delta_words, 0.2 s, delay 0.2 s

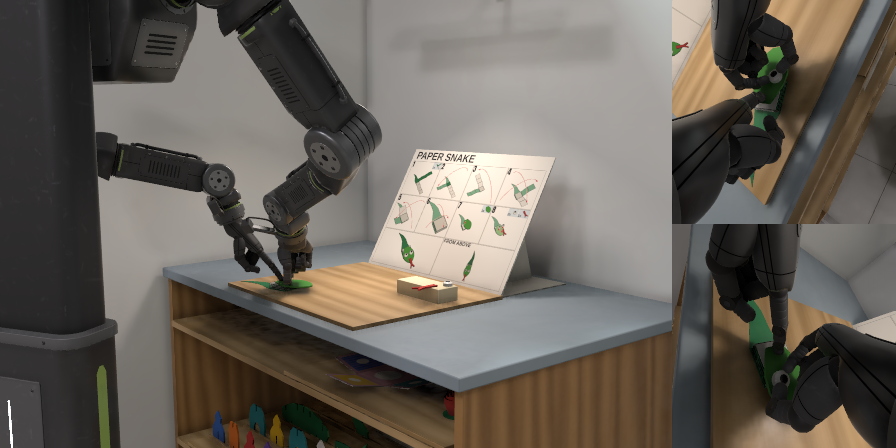R -98 359 1617, 0 100 0, 7 0 100, 5, tips 15 27 89, 15 53 91, 5 37 54, -8 35 49, -18 35 44. L -202 349 1642, -31 95 -6, -94 -31 -15, 0, tips 22 -70 73, 22 -123 78, 4 -34 53, -8 -32 49, -20 -31 45. Base. Camera 381, 0 15 99, 100 1 0

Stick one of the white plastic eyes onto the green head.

R down 1 tipaway 0 open 4t500497501i500503500m500500500r500499500l500500500 L left 1 down 2 tipleft 1t500500500i500502503m500500500r500500500l500500500 B500500500
